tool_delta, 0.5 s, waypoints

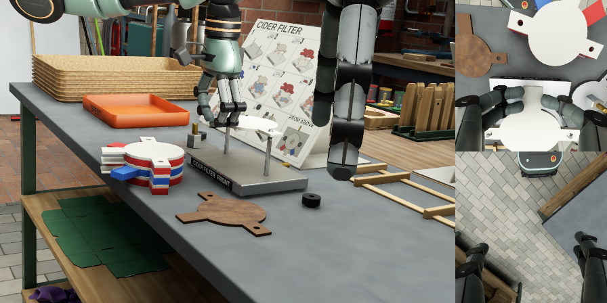R 88 86 400, 0 100 0, 15 0 99, 126, tips 0 -75 146, 12 74 147, -12 74 147. L -4 215 947, 0 100 2, -51 -2 86, 21, tips 0 21 130, 12 -17 131, -12 -17 131. Base. Camera 317, 2 27 96, 100 -9 0

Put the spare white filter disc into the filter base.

R500500500500500500500i500500500m500500500 L500499524500500500485t500484490i500512494m500511494 B500500500
